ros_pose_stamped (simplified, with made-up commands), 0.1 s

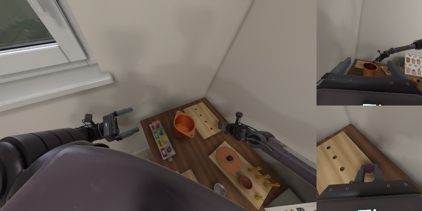R 605 -234 46, 64 12 -76, 19 -98 0, 24. L 291 229 285, 73 -69 4, -69 -72 11, 110. Base. Camera 121 30 698, 55 25 -80, 41 -91 0
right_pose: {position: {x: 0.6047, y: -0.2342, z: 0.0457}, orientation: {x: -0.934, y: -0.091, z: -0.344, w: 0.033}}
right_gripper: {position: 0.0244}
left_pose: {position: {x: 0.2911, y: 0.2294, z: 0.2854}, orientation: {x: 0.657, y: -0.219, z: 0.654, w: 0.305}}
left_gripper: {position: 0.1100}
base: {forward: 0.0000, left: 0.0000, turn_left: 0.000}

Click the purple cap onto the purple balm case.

right_pose: {position: {x: 0.6035, y: -0.2344, z: 0.0728}, orientation: {x: -0.934, y: -0.096, z: -0.343, w: 0.035}}
right_gripper: {position: 0.0146}
left_pose: {position: {x: 0.2909, y: 0.2293, z: 0.2855}, orientation: {x: 0.657, y: -0.219, z: 0.654, w: 0.305}}
base: {forward: 0.0001, left: 0.0000, turn_left: 0.000}
